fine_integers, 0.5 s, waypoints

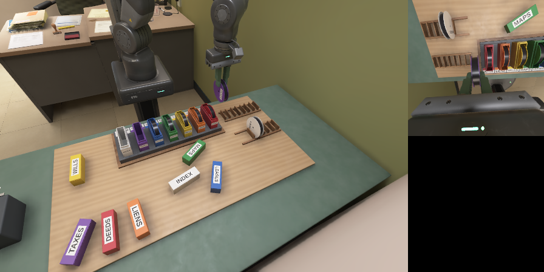R 436 232 204, 0 5 -100, 2 -100 -5, 17. Base. Camera 942 -89 575, -59 31 -75, 42 91 4
43646,23173,20392,-30908,-296,4,1741,0,0,0

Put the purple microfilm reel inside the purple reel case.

44643,3129,21282,-30125,-300,68,1448,0,12,3
